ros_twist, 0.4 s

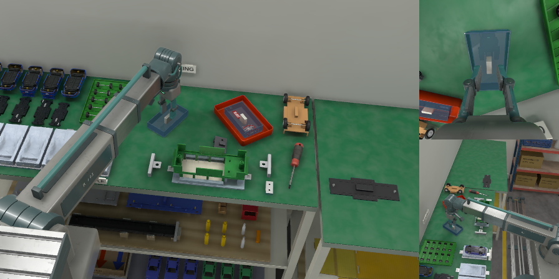R 703 -230 52, 0 0 -100, 51 86 0, 30. Base. Camera -562 -425 1337, 67 2 -74, 9 -99 5

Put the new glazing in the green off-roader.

twist: {linear: {x: 0.001, y: 0.001, z: -0.040}, angular: {x: 0.00, y: 0.00, z: 0.00}}
gripper: {position: 0.030}
cmd_vel: {linear: {x: 0.000, y: 0.000}, angular: {z: 0.000}}
